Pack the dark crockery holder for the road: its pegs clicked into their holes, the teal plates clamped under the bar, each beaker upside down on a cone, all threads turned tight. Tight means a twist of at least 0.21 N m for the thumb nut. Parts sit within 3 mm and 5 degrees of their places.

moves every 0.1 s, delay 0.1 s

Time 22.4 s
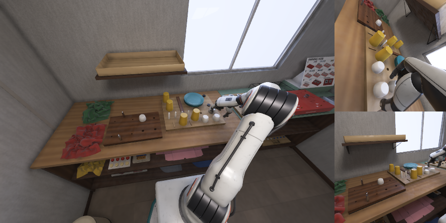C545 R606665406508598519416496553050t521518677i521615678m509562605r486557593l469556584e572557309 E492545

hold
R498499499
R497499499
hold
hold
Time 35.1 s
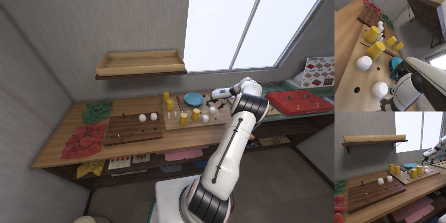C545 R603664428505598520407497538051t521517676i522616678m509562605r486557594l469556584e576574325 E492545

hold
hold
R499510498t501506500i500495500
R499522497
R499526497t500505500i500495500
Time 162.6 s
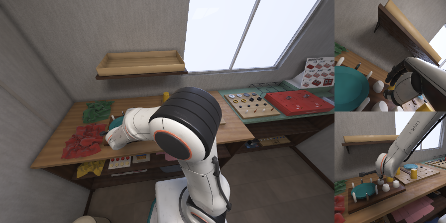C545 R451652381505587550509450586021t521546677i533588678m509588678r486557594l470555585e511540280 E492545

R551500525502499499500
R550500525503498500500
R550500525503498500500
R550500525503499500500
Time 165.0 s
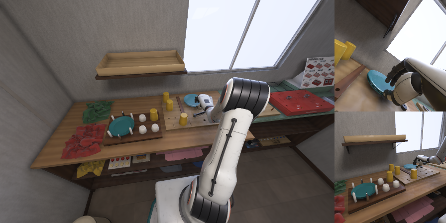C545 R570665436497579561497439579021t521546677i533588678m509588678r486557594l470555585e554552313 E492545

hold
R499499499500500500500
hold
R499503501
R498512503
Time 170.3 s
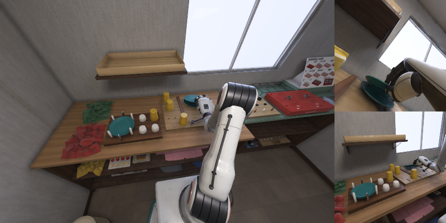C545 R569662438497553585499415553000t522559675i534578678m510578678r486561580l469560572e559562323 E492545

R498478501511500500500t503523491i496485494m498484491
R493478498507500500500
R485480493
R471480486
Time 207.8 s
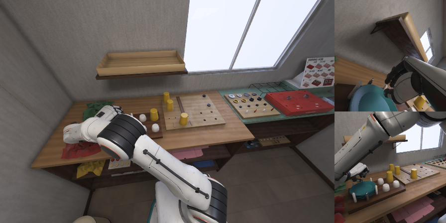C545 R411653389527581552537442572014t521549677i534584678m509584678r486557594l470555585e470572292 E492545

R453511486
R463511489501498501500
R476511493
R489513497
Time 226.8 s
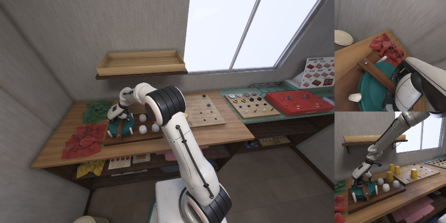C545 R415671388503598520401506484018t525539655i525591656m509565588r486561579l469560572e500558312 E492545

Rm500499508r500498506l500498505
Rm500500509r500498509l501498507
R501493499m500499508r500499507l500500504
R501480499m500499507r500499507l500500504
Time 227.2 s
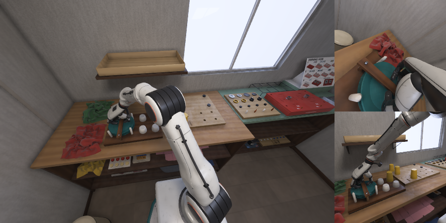C545 R415671388503598520401506484025t524534655i524598656m509563598r486558587l469557578e500558312 E492545

R501471499r500500503l500500502
R501469499r500500502l501500502
R501478500m500500501
R501489500l501499502
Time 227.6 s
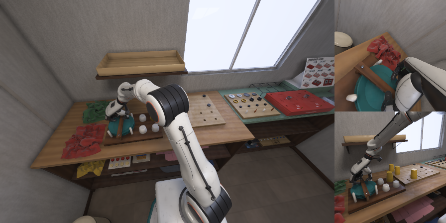C545 R415661388503598520401506484024t524534655i524598656m509562605r486557593l469557582e502555309 E492545

hold
hold
hold
Rt500498504i498505506
Rt500486516i497519518
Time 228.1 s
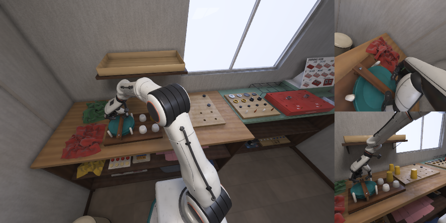C545 R415658389503598520401506484024t524534655i524598656m509562605r486557594l470556584e502555309 E492545

Rt501470522i497537521
Rt500462517i500541512
Rt499466505i501525503
Rt497481498i501512498
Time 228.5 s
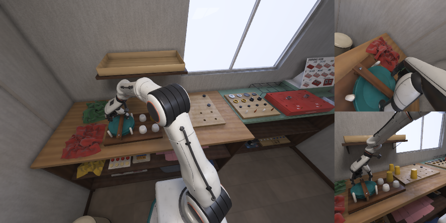C545 R415658389503598520401506484073t524505677i520637678m509562605r486557594l470556584e502555309 E492545

Rt498490497
hold
hold
hold
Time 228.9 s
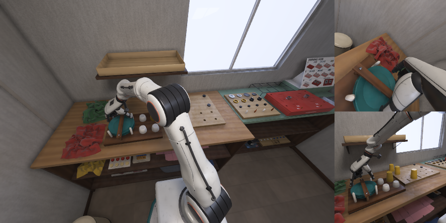C545 R415658389503598520401506484099t522485675i521649676m509562605r486557594l470556584e502555309 E492545

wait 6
R512497499t500509502i500497501
R524496500501501501500t500515502i500491502
R538494501502501501500t500516501i500489502
R547494501502502501500t500512500i500488501
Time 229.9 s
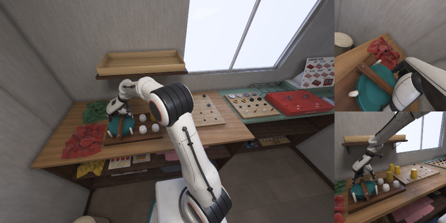C545 R419657389503598521401506485090t522492677i521645677m509562605r486557594l470556584e505553307 E492545

R552493502502502501500t500510500i500488500
R553494502502502501500t500512500i500489500
R552494502502502501500t500506500i500490500
R553494502502502500500t500504500i500490500
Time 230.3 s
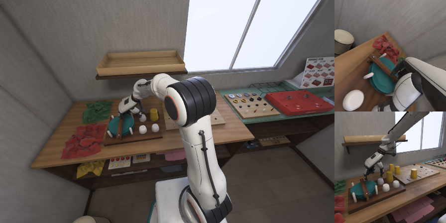C545 R440655390501597524401504488066t522508677i521628678m509562605r486557594l470556584e516546301 E492545

R552494503502503500500t500503500i500496500
R553494503503503500500i500496500
R553494503503502500500t500501500
R553494503502502500500t500508500i501490500m500500497r500500497l500500498
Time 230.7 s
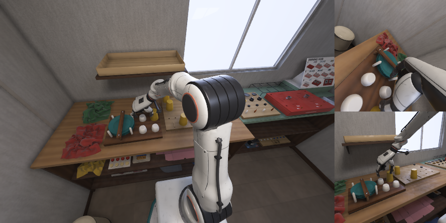C545 R462653391499596529400502492057t522513677i521620678m509562605r486557594l470556584e525541294 E492545

R553495503502503500500t500502500i500499500m499500500r499500500l500500501
R552496504502503500500t499500500i500502500m500500501l500500501
R552496504502502500500r500500501
R553497504502503500500
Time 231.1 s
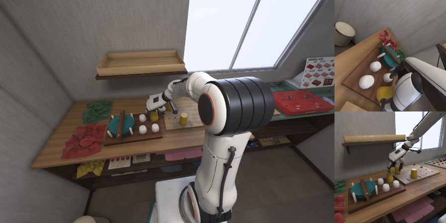C545 R484650393499594533400500495052t522517677i522617678m508562605r486557594l469556584e532539289 E492545

R553498504502503500500t500499500
R552499504502502500500
R552500505502502499500
R551501505502503499500
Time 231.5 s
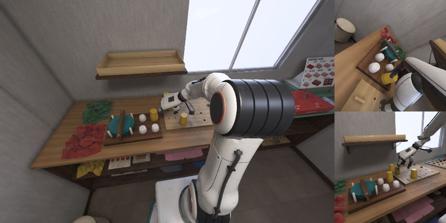C545 R507649394498593537400498498054t521515677i522619678m509562606r486557594l469556585e537538286 E492545

R552502504502503500500
R548503503502503500500
R537505503
R524507502500502499500
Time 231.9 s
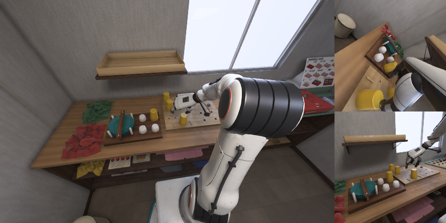C545 R529650396498592540400497502055t521515677i522619678m509562606r486557594l469556585e541539288 E492545

R511505501500501499500
R504501500
hold
hold
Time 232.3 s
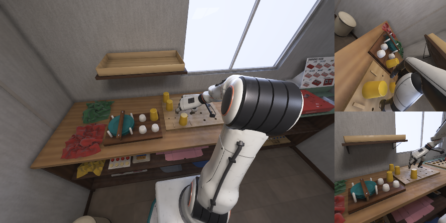C545 R535652397498591541400497503055t521515677i522619678m509562606r486557594l469556585e543540290 E492545

hold
hold
R499499499
hold
hold
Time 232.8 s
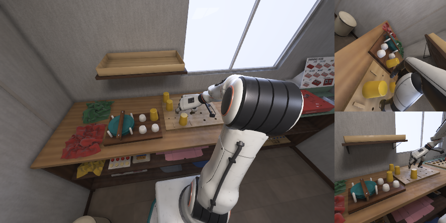C545 R535652397499591540400497503055t521515677i522619678m509562606r486557594l469556585e543539290 E492545

hold
R500513499t500505500i500496500
R500527500
R500531500500501501500i500496500
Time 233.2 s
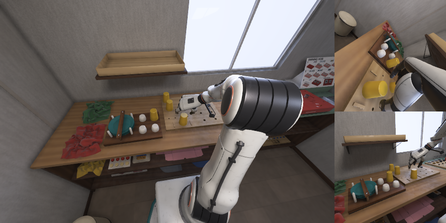C545 R535654397499591541400497503054t521515677i522618678m509562606r486557594l469556585e543540291 E492545

R500526499t500504500i500495500
R501515498501500500500i500495500
Rt500504500i500495500
R500499499t500504500i500494500
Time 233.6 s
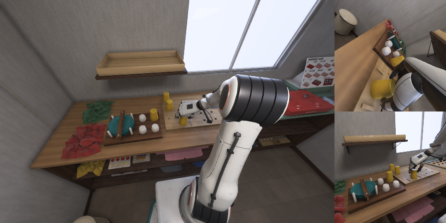C545 R535665397499591541400497504045t521521677i522611678m509562606r486557594l469556585e545542297 E492545

Rt500504500i500494500
Rt500504500i500494500
Rt500505500i500494500
Rt500505500i499494500
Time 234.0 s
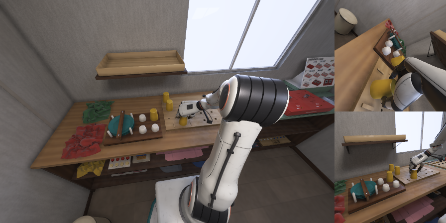C545 R535665397499591541400497504037t521525677i522605678m509562606r486557594l469556585e545542297 E492545

Rt500503499i500497499
Rt501507498i501492498m500500497r500500498l501500498
Rt501512498i502488497m500499495r500500496l501501496
Rt501513498i501487498r500500496
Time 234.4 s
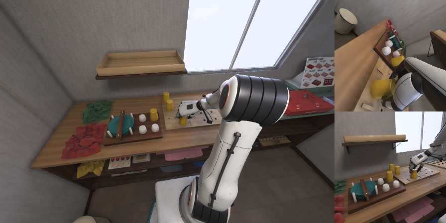C545 R535665397499591541400497504035t521526677i522603678m509562605r486557593l470556584e545542297 E492545

Rt500513498m500500495r500500496l501501496
R500498499m500500495r500500496l501501497
R498492498r500500496l501501497
R493485496m500500496r500501496l500501497
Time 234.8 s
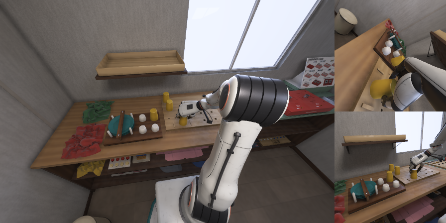C545 R535665397499591541400497504033t521527676i521602678m509562598r486557588l470557579e545542296 E492545

R480481492m500500496r500501496l500500497
R467480488m500500496r499501496l500501497
R458479488m500500496r499501496l500501497
R455479490
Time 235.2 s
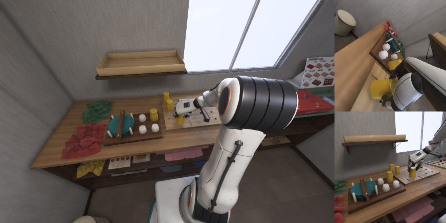C545 R527658394499591541400497504033t521527676i521602678m509561593r486558583l470558575e541539289 E492545

R453480493m500502498r500502498l500501498
R452481495
R451483496
R450486497m500501499r499502499
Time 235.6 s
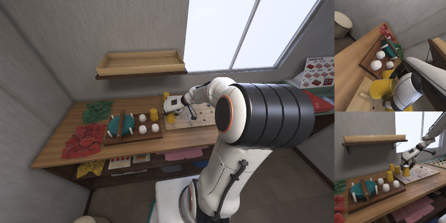C545 R507650391500591541400498505034t521527676i521602678m509563590r486560580l469560573e536537280 E492545

R450492497
R449498497
R449504499
R450507503
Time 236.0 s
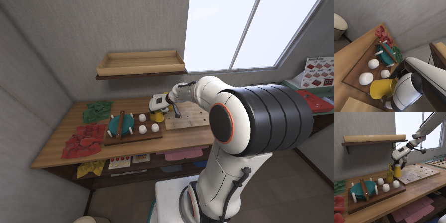C545 R484647391500591541400498505034t521527676i521602678m509564589r485561580l469560572e533537279 E492545

R452508510
R454508518
R459507526
R465506531
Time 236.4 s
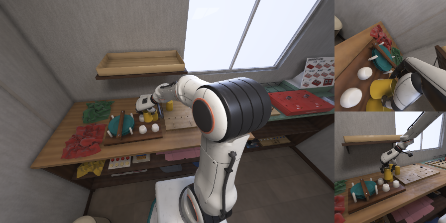C545 R463650395500591540400498504034t521527676i521602678m509564589r485561580l469560572e527539288 E492545

R475504528
R485504520
R494501510
hold
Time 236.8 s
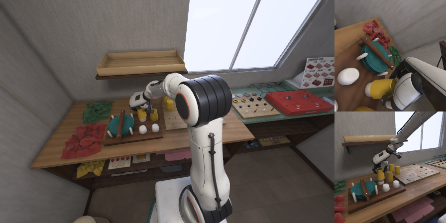C545 R451653406500592540400498504034t521527676i521602678m509564589r485561580l469560572e520544300 E492545

hold
hold
hold
hold
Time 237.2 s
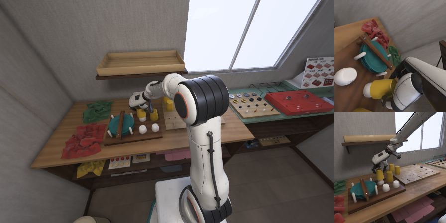C545 R451653407499591541400497504034t521527676i521602678m509564589r485561580l469560572e520544300 E492545

R502499500
R503498500
R502498500
hold
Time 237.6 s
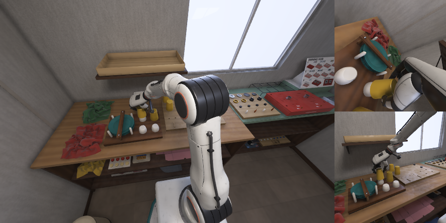C545 R451653407499591541400497504034t521527676i521602678m509564589r485561580l469560572e520545300 E492545

hold
R501509498
R501519497499500500500
R501524497
R502521499
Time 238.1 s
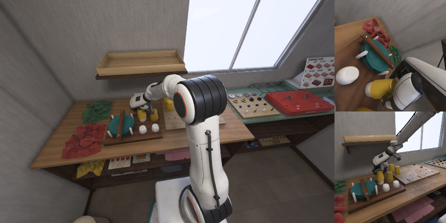C545 R451657407499592540400497504034t521527676i521602678m509564589r485561580l469560572e519546302 E492545

R502516499
R502511499
R501504499
hold
